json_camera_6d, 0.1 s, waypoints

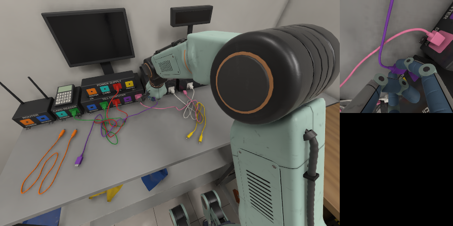R -72 -74 684, -12 35 93, -29 -91 30, 21, tips 0 28 102, 14 0 145, -14 0 145. Base. Head -21 47. Camera 490, 0 -68 -73
{"arm": {"position": [-0.072, -0.074, 0.684], "rotation": [-0.950, 0.233, -0.210, -0.289, -0.908, 0.303], "gripper": 0.021, "thumb": [0.000, 0.028, 0.102], "index": [0.014, 0.000, 0.145], "middle": [-0.014, 0.000, 0.145]}, "base": [0.000, 0.000, 0.000], "head": [-0.360, 0.820]}

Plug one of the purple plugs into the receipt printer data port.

{"arm": {"position": [-0.074, -0.076, 0.687], "rotation": [-0.954, 0.221, -0.203, -0.275, -0.912, 0.304], "gripper": 0.007, "thumb": [0.000, 0.028, 0.102], "index": [-0.010, -0.003, 0.132], "middle": [0.010, -0.002, 0.132]}, "base": [0.000, -0.001, 0.001], "head": [-0.349, 0.820]}
